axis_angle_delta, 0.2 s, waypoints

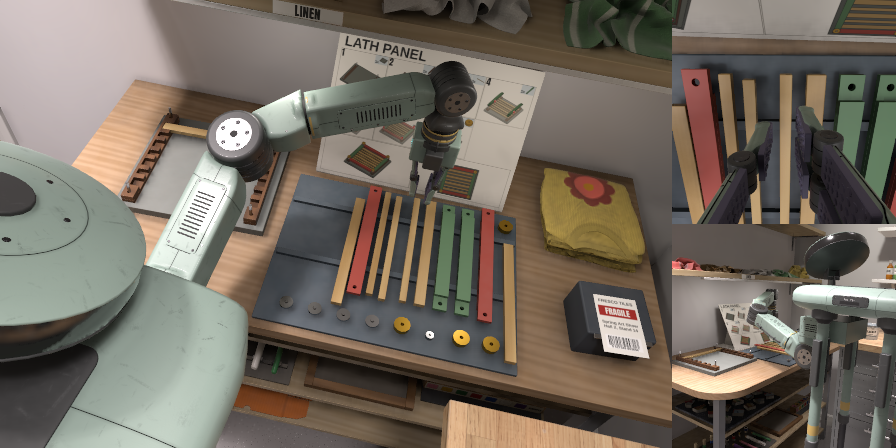R 733 -322 895, 0 0 -100, 9 -100 0, 18. Base. Camera -45 -306 1682, 62 12 -77, 28 -96 8

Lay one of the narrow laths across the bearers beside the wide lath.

position: -2.4 -0.2 -0.8
base: 0.0 0.0 0.0
